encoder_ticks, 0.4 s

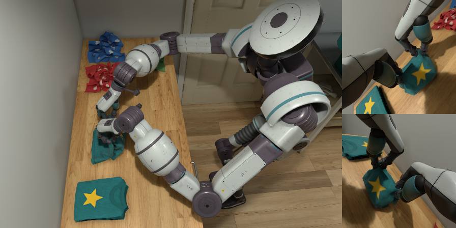R joints 85 42 -55 106 51 -75 30, 779 -120 932, 0 0 -100, 92 40 0, 0, tips 23 45 154, 31 66 155, 9 64 156. L joints 76 21 -40 102 36 -88 21, 784 3 934, 0 0 -100, -89 45 0, 0, tips 22 -46 154, 32 -64 155, 5 -60 152. Torso joints 426. Base. Camera 710 720 2019, -17 -59 -79, -98 20 5
3015,2522,1426,3255,2625,1197,2388,0,23,45,154,31,66,155,9,64,156,2909,2283,1592,3213,2456,1045,2287,0,22,-46,154,32,-64,155,5,-60,152,426,0,0,2048

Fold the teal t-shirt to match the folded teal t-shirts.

2992,2540,1425,3292,2616,1197,2403,0,26,83,137,28,42,143,7,50,148,2879,2296,1588,3253,2445,1042,2303,0,26,-84,136,28,-37,142,7,-52,148,426,0,0,2048
